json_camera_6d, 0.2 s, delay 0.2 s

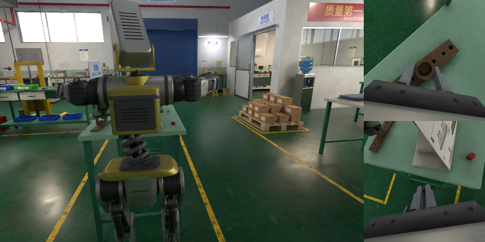R -184 -60 1252, -29 71 65, 82 -16 54, 8. L -571 8 1482, -34 69 64, 78 -18 60, 46. Base. Camera 424, -2 -96 -26
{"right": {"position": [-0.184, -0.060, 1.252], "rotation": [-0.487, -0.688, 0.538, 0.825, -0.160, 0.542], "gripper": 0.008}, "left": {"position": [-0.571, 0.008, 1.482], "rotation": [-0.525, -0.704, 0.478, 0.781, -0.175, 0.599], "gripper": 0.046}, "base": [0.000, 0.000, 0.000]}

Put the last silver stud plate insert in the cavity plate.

{"right": {"position": [-0.183, -0.060, 1.251], "rotation": [-0.487, -0.688, 0.538, 0.825, -0.160, 0.542], "gripper": 0.000}, "left": {"position": [-0.542, -0.018, 1.450], "rotation": [-0.451, -0.715, 0.535, 0.846, -0.150, 0.513], "gripper": 0.034}, "base": [0.000, 0.000, 0.000]}
